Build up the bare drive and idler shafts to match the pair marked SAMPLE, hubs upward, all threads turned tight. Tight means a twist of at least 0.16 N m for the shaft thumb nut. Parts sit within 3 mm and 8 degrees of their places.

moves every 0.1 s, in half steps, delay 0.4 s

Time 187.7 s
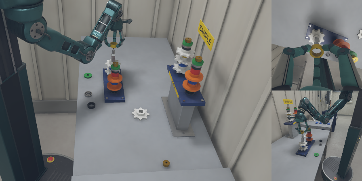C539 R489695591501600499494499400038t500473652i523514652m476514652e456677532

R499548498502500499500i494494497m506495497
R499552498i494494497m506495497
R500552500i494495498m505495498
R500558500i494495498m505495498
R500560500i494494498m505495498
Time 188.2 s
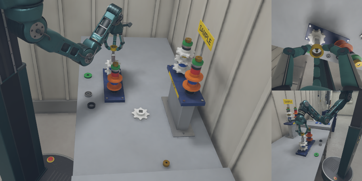C539 R489704591500600500494500400038t500473652i523513652m477514652e454681529

R500550500i494494497m505495498
R500534500i494494497m505495498
R499518498i494494497m505495498
R499506498i494494498m506495498
Ri494494498m506495498
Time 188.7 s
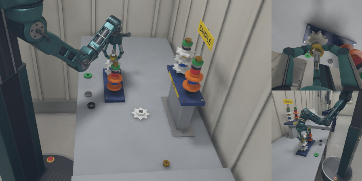C539 R489718591500600500494500400038t500473652i523513652m476514652e451686525

Ri494494498m506495498
Rt500504498i496496498m504496498
Rt500501499i499499499m501499499
R500502500t500499500i501500500m499500500
Rt500499500i501501500m499501500
R500500500t500498500i502501500m498501500
R500498500t500497500i502501500m498501500
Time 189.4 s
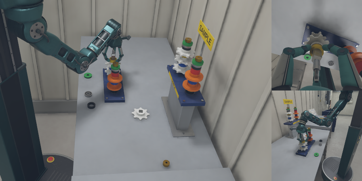C539 R489720591500600500494500400038t500473652i523514652m476514652e450687524

R500492500t500494500i505503500m495503500
R500474500t500489500i509505500m491505500
R502454499i509505500m491505500
R503428498i507504500
R508412493
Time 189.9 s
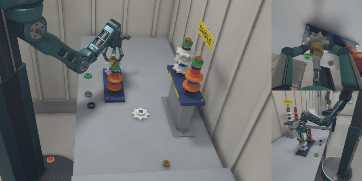C539 R489719591500600500494501400046t500468652i526515652m473515652e450687524

R528426476
R550456454498502501500
R568484434498504501500
R576502420501506502500
R576512413500506500500
